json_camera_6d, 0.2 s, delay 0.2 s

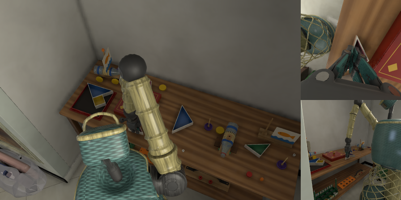R -94 195 1735, 7 57 82, 35 -78 52, 3. Camera 2309, -8 -57 -82
{"arm": {"position": [-0.094, 0.195, 1.735], "rotation": [-0.935, -0.246, 0.254, 0.347, -0.783, 0.517], "gripper": 0.003}}

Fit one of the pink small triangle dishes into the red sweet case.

{"arm": {"position": [-0.105, 0.152, 1.688], "rotation": [-0.952, -0.208, 0.226, 0.299, -0.796, 0.526], "gripper": 0.000}}
